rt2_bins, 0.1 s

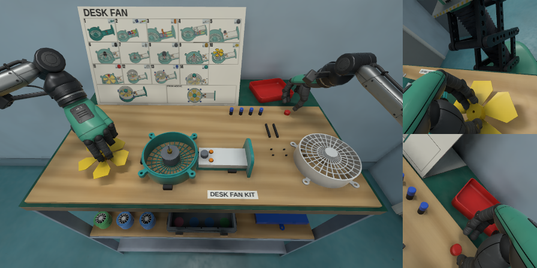R 654 -317 61, -1 0 -100, 94 33 0, 32, tips 15 24 125, 24 70 125, 6 71 125, -10 40 66, -21 39 59. L 426 263 83, 0 0 -100, 71 70 0, 21, tips 15 -27 124, 24 -64 126, 6 -63 125, -10 -40 61, -21 -40 55. Base. Head 0 40. Camera 149 0 469, 66 0 -75, 0 -100 0

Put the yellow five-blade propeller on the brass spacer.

0 128 128 128 128 128 128 171 128 128 128 128 128 128 128 128 128 128 128 128 128 128 128 130 110 136 128 128 140 238 128 128 128 128 128 128 128 128 128 128 127 127 128 128 127 128 128 128 128 128
